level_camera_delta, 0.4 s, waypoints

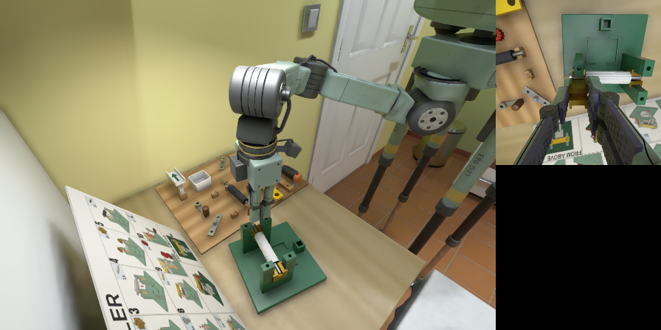R 14 375 332, 0 100 1, 41 1 -91, 22. Base. Camera 532, -1 62 78, 100 1 0

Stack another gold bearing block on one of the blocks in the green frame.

R500512500500500500478 B500500500
